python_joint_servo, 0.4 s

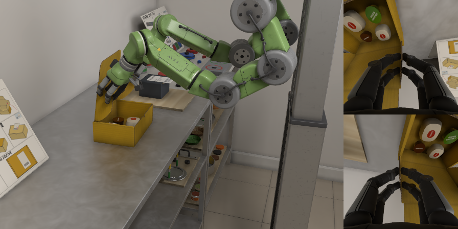R joints -9 -36 82 69 31 -96 -67, 557 -119 184, 55 11 -83, -25 97 -4, 0, tips 19 -7 147, 18 6 147, -18 7 146, -18 -6 146. L joints -8 -29 72 76 33 -101 -67, 560 117 184, 55 -12 -82, 27 96 4, 0, tips 18 8 147, 18 -6 146, -18 -6 147, -18 8 146. Torso joints 760. Base. Camera 30 1438 720, 20 -90 -39, -97 -23 3
right.servo_j([-0.150, -0.621, 1.423, 1.197, 0.534, -1.675, -1.172])
right.gripper.move(0.000)
right.move_thumb(0.019, -0.007, 0.147)
right.move_index(0.018, 0.006, 0.147)
right.move_middle(-0.018, 0.007, 0.146)
right.move_ring(-0.018, -0.006, 0.146)
left.servo_j([-0.147, -0.512, 1.250, 1.326, 0.584, -1.761, -1.162])
left.gripper.move(0.000)
left.move_thumb(0.018, 0.008, 0.147)
left.move_index(0.018, -0.006, 0.146)
left.move_middle(-0.018, -0.006, 0.147)
left.move_ring(-0.018, 0.008, 0.146)
torso.move(0.760)
base.move(0.000, 0.000, 0.000)

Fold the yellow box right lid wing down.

right.servo_j([-0.337, -0.744, 1.348, 1.332, 0.145, -1.474, -0.721])
right.move_thumb(0.019, 0.008, 0.139)
right.move_index(0.018, -0.014, 0.136)
right.move_middle(-0.018, -0.011, 0.136)
right.move_ring(-0.018, 0.011, 0.137)
left.servo_j([-0.330, -0.641, 1.171, 1.470, 0.196, -1.535, -0.742])
left.move_thumb(0.018, -0.006, 0.140)
left.move_index(0.018, 0.013, 0.136)
left.move_middle(-0.018, 0.014, 0.136)
left.move_ring(-0.018, -0.011, 0.137)
